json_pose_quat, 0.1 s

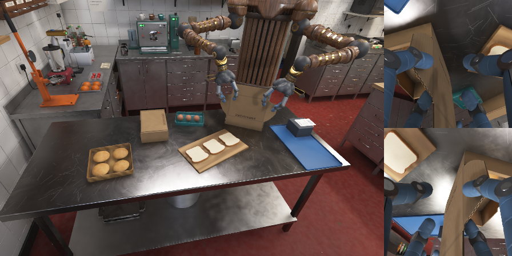R 706 -125 1101, 6 34 -94, -87 49 12, 69, tips 0 -44 179, 43 -1 179, 1 44 179, -43 0 179. L 704 135 1102, 7 -34 -94, 86 50 -12, 68, tips 0 43 179, 44 2 178, 1 -44 179, -44 0 179. Base. Camera 1923 11 1723, -77 -24 -59, -32 95 4
{"right": {"position": [0.706, -0.125, 1.101], "rotation": [0.111, -0.489, 0.854, 0.137], "gripper": 0.069, "thumb": [0.000, -0.044, 0.179], "index": [0.043, -0.001, 0.179], "middle": [0.001, 0.044, 0.179], "ring": [-0.043, 0.000, 0.179]}, "left": {"position": [0.704, 0.135, 1.102], "rotation": [0.114, 0.480, 0.859, -0.135], "gripper": 0.068, "thumb": [0.000, 0.043, 0.179], "index": [0.044, 0.002, 0.178], "middle": [0.001, -0.044, 0.179], "ring": [-0.044, 0.000, 0.179]}, "base": [0.000, 0.000, 0.000]}

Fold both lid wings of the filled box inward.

{"right": {"position": [0.703, -0.128, 1.099], "rotation": [0.096, -0.419, 0.891, 0.147], "gripper": 0.067, "thumb": [0.000, -0.043, 0.178], "index": [0.044, 0.000, 0.179], "middle": [0.000, 0.044, 0.178], "ring": [-0.044, 0.000, 0.179]}, "left": {"position": [0.701, 0.138, 1.100], "rotation": [0.099, 0.412, 0.894, -0.148], "gripper": 0.067, "thumb": [0.000, 0.044, 0.179], "index": [0.044, -0.001, 0.179], "middle": [0.000, -0.043, 0.179]}}
